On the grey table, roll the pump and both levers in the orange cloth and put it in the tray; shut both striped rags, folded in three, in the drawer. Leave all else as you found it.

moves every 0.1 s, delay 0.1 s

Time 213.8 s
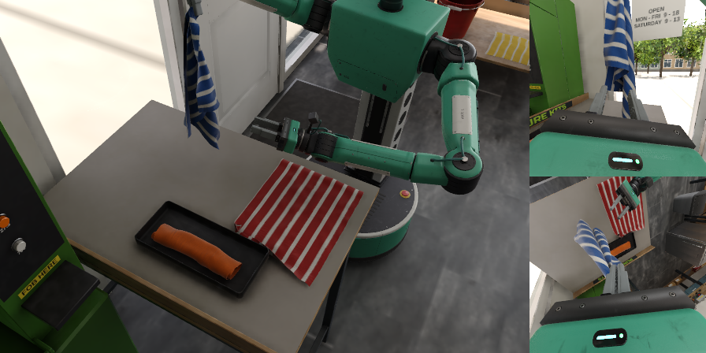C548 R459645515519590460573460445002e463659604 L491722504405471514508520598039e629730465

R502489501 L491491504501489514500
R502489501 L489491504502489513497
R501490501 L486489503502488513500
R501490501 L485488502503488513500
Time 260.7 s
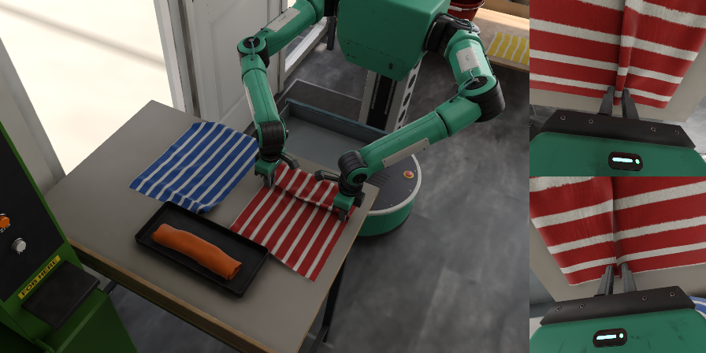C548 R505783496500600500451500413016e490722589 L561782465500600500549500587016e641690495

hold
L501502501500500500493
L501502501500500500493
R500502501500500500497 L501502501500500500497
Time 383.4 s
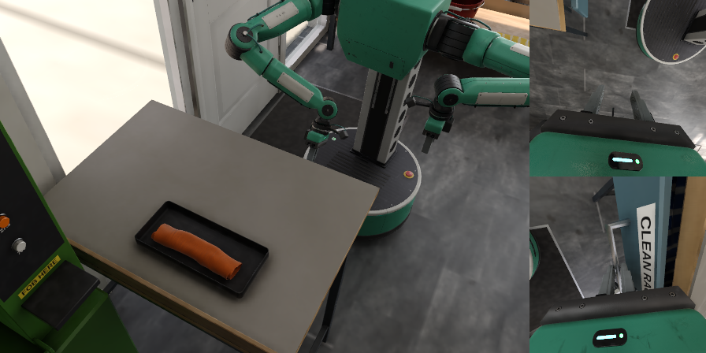C548 R539807539474585454461447425012e479717600 L629758519499600500549500587050e722698516

R492498489497500502500
R492498488497500502500
R493498489
R493498490497500502500
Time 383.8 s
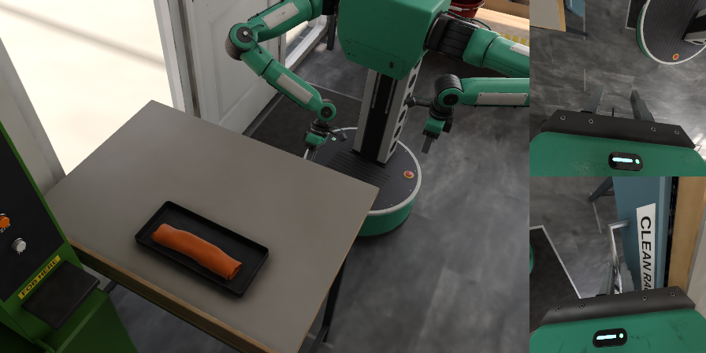C548 R538807536473584452461445426012e479717599 L629758519499600500549500587050e722698516

R494498491
R494498491
R494498492
R494498492497500501500
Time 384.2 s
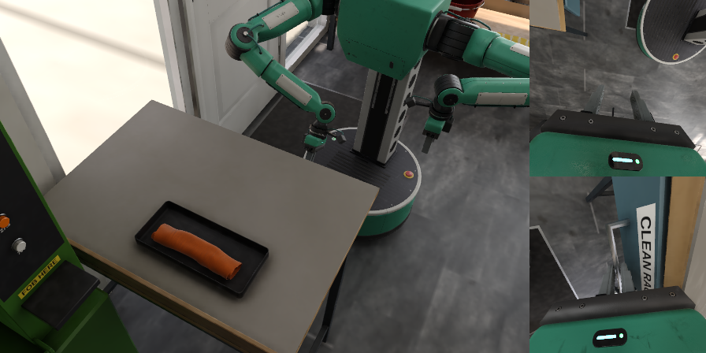C548 R537807534473583452461445426012e479717599 L629758519499600500549500587050e722698516

R494498492
R494499493e501496498
R494499492e501496498
Re500500500
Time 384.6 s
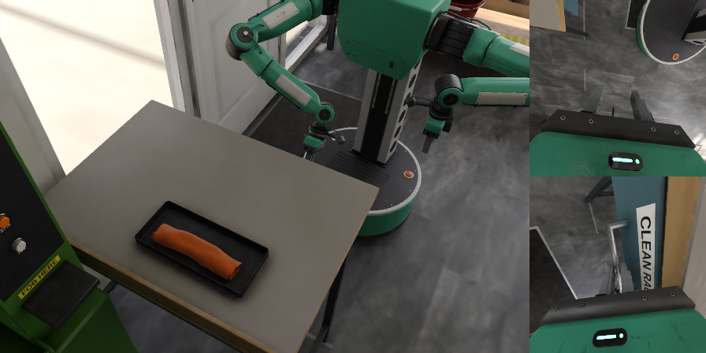C548 R536807533473583451461444427012e479716599 L629758519499600500549500587050e722698516

L499499500
hold
hold
R495499494
R496499496498500501510
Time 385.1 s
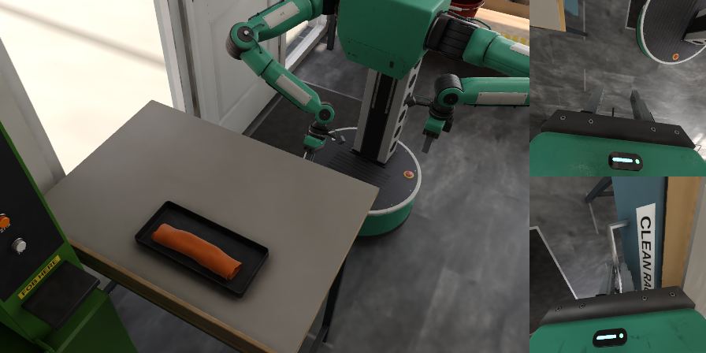C548 R536807533473583451461444427012e479716599 L629758519499600500549500587050e722698516

R497498498
R501500503
hold
R501499504499500500505
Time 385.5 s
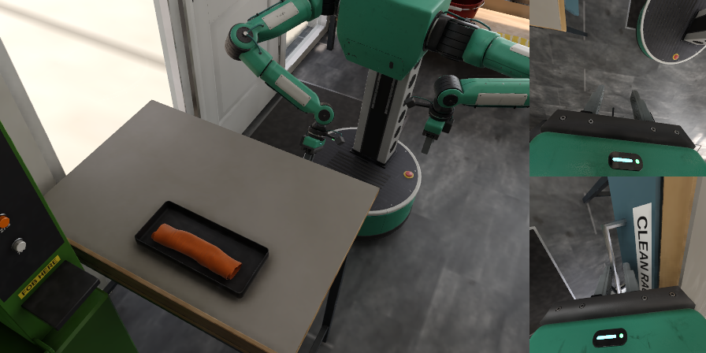C548 R536807532472582450462443427022e479717599 L629758518499600500549500587050e722698516

hold
hold
R500499501
hold
R501497502
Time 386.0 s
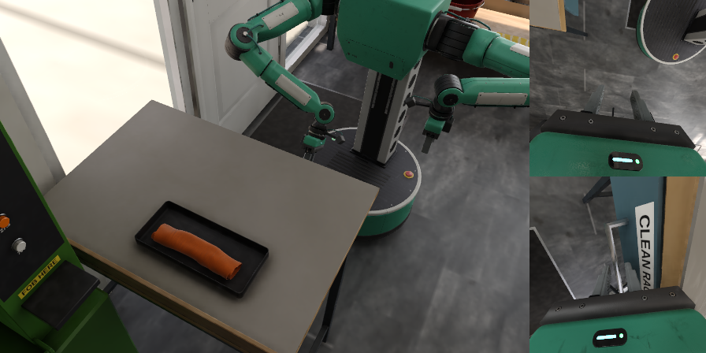C548 R536807533472582450462442428027e479717599 L629758519499600500549500587050e722698516

R502495504
R502492506
R503489507
R505486509
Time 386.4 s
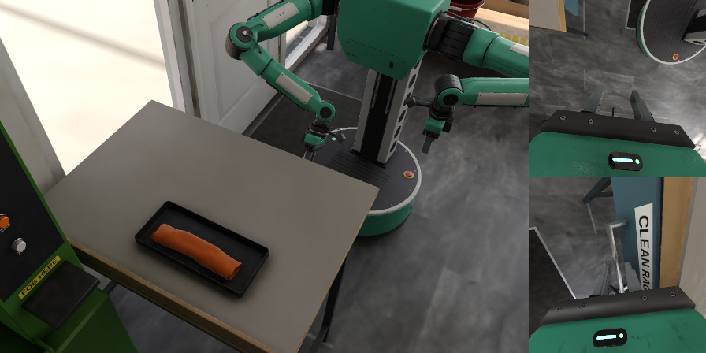C548 R536805534472582450462442428027e478716600 L629758519499600500549500587050e722698516

R505484510
R505483510
R505483511e501488499
R505483513501500500500e498487501
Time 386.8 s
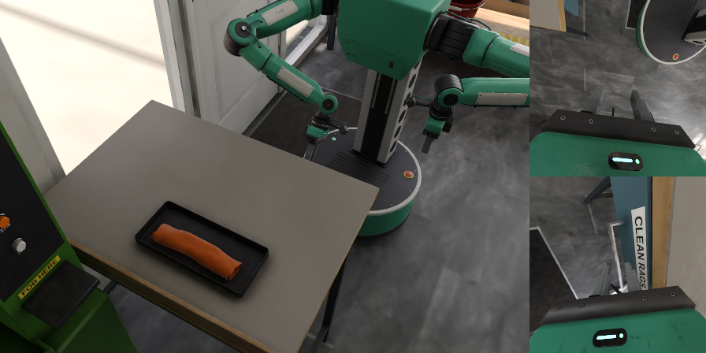C548 R538799538472582449462442428027e477713601 L629758519499600500549500587050e722698516

R504482514503500499505e497487503
R502480517505500497500e493484509
R500477519506500496504
R498477521507500496500
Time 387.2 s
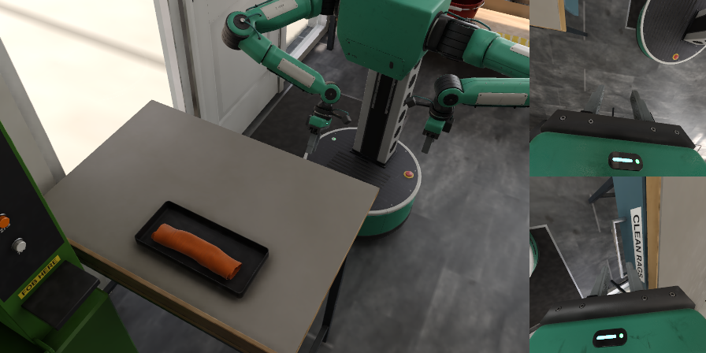C548 R540790544475585454460447425036e475704604 L629758519499600500549500587050e722697516

R497477522508500496504
R496478521509500495500
R495479521509500495505
R493479520508500495500
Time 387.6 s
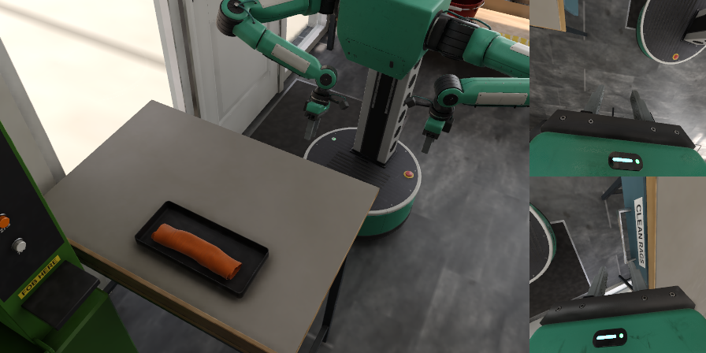C548 R539780553481591465457460419045e470696612 L629758519499600500549500587050e722697516

R490480520507501496504
R487480522508501496500
R485480523509500495505
R484480523508500495500
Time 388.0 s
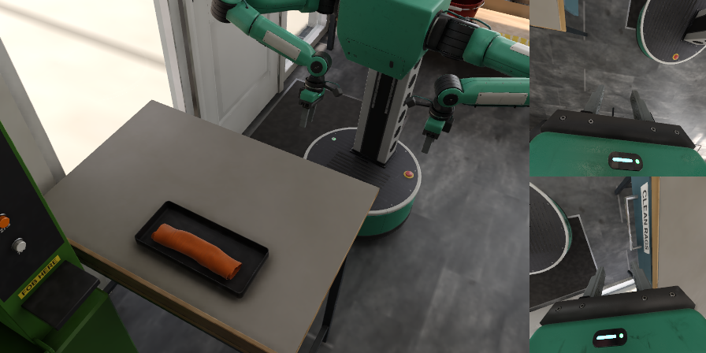C548 R534772562486596476455472415054e465690624 L629758519499600500549500587050e722697516

R483481523508501496504
R483483521508501496500e492491530
R485485518507501496500e493492528
R488488516505501497500e495495523
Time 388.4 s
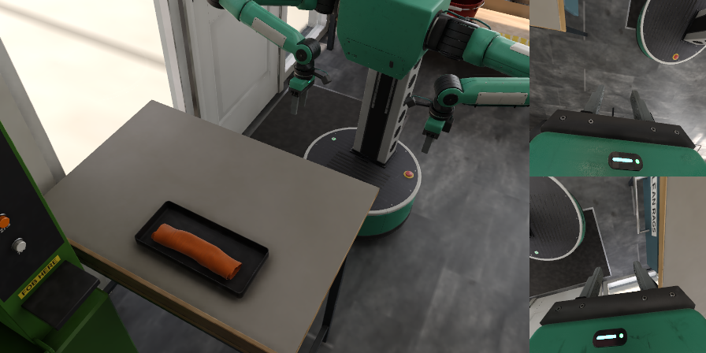C548 R527764571493599487453485413058e461687637 L629758519499600500549500587050e722698516

R490490512504500498500
R494494507
R498498503501500500503
hold
